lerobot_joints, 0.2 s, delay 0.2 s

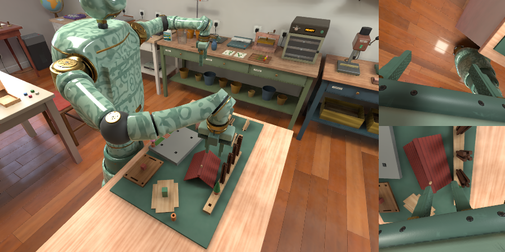R joints 87 36 -75 73 122 -117 -10, 575 -249 167, -1 6 -100, 99 -10 -2, 36. L joints 48 87 -37 109 129 -117 60, 378 481 193, 0 0 -100, 0 -100 0, 110. Torso joints 353. Base. Camera 619 -767 710, -19 74 -64, 97 26 1
{"right_j1.pos": 86.7, "right_j2.pos": 36.2, "right_j3.pos": -74.8, "right_j4.pos": 72.8, "right_j5.pos": 122.2, "right_j6.pos": -116.8, "right_j7.pos": -9.8, "right_grip.pos": 33, "left_j1.pos": 48.1, "left_j2.pos": 87.3, "left_j3.pos": -36.9, "left_j4.pos": 108.5, "left_j5.pos": 128.8, "left_j6.pos": -117.1, "left_j7.pos": 59.5, "left_grip.pos": 100, "t1.pos": 353.3, "forward.pos": 0.0, "left.pos": 0.0, "turn_left.pos": 0.0}

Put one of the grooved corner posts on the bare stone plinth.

{"right_j1.pos": 88.6, "right_j2.pos": 26.9, "right_j3.pos": -75.2, "right_j4.pos": 52.8, "right_j5.pos": 116.6, "right_j6.pos": -116.3, "right_j7.pos": -13.4, "right_grip.pos": 33, "left_j1.pos": 48.1, "left_j2.pos": 87.3, "left_j3.pos": -36.9, "left_j4.pos": 108.6, "left_j5.pos": 128.9, "left_j6.pos": -117.1, "left_j7.pos": 59.5, "left_grip.pos": 100, "t1.pos": 353.3, "forward.pos": 0.1, "left.pos": 0.0, "turn_left.pos": 0.0}
